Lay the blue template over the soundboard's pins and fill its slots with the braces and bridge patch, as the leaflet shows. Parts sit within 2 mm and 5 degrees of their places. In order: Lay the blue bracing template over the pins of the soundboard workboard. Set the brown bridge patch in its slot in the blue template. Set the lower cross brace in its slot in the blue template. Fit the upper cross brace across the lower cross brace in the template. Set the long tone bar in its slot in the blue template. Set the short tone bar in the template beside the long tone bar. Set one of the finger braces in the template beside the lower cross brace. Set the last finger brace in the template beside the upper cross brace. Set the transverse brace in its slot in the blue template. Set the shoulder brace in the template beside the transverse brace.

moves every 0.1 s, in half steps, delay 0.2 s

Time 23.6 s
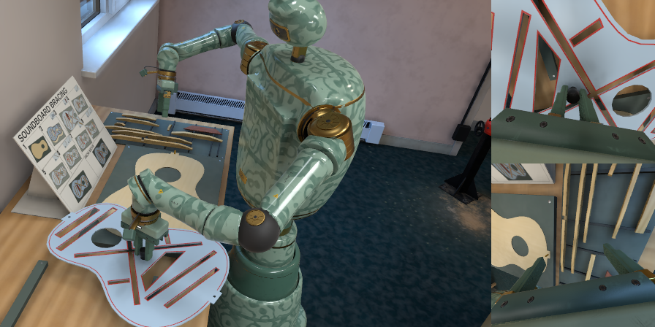C534 R455713630499594467472532591110e519638673 L470722463499600500417499555021e531660424

L505498616500548500500
L497496616502548500500
L491496617502546500500
L489496617502546500500
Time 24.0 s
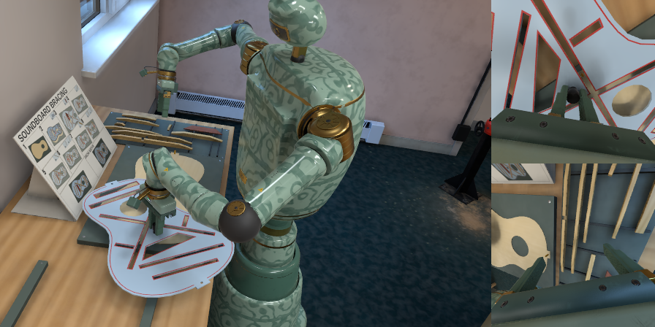C534 R455713630499594467472532591110e519638673 L472722488500600500442500582021e520662434

L491496617500546502500e452516582
L491496615500546502500
L491498611502544500500
L492498598502540500500
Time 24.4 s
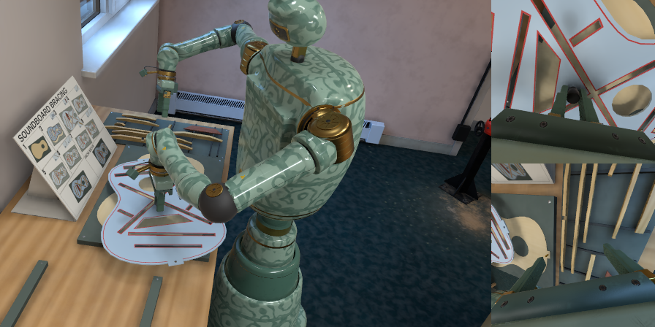C534 R455713630499594467472532591110e519638673 L470722513500600499474500597021e510665452

L494498584500532502500
L495502564500524502500
L498508546502518500500
L499514524502510500500
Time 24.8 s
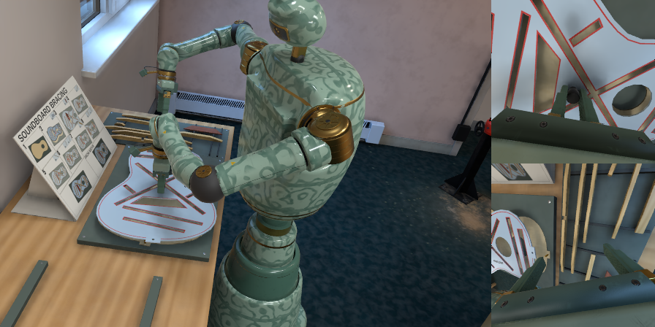C534 R455713630499594467472532591110e519638673 L469723532500600500500500600021e504666469

L500516508
L502512500
hold
hold
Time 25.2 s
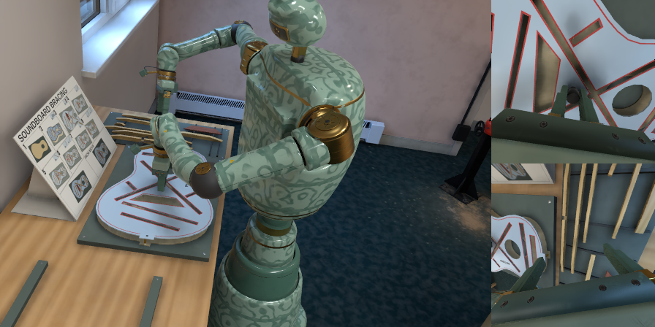C534 R455713630499594467472532591110e519638673 L468726535500600500504500600021e505668472

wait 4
L498498500
L496500500498502500500
L498502500
L500502500
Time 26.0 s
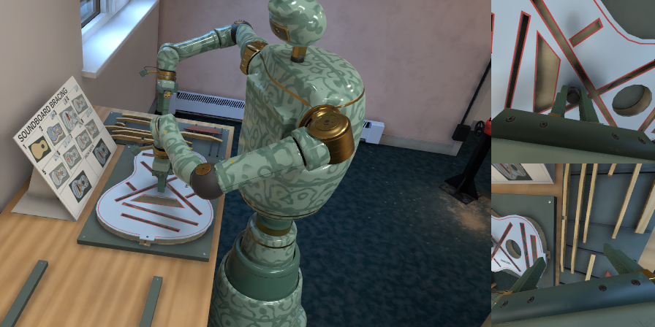C534 R455713630499594467472532591110e519638673 L468727535500600500504500600021e505668472

L500504500
L502506500
L502508500
L502508500
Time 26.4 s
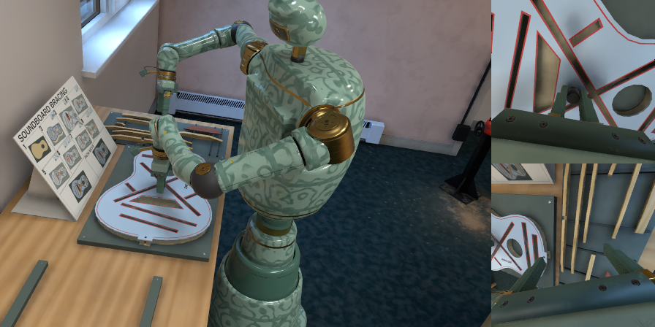C534 R455713630499594467472532591110e519638673 L468728535500600500505501600021e505669473

L502508500
L502510500
L502508500
L502508500
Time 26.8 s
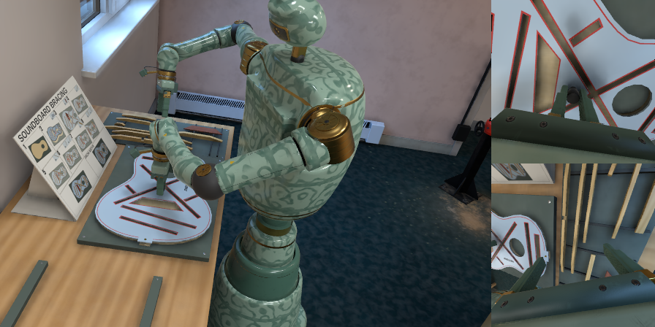C534 R455713630499594467472532591110e519638673 L468731535500600500505500600021e506670473

L502506500
hold
hold
hold
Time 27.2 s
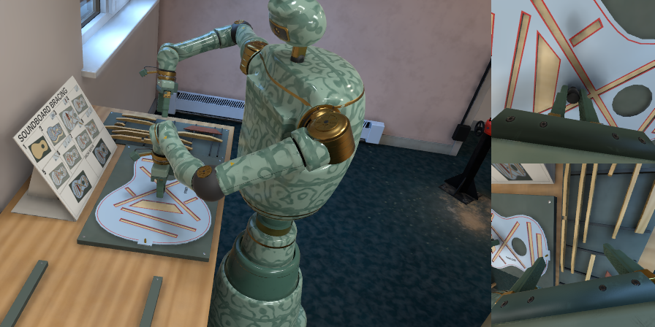C534 R455713630499594467472532591110e519638673 L468732535500600500505500600021e506671474

hold
hold
L502496500
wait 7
L502498500500500500529
hold
hold
hold
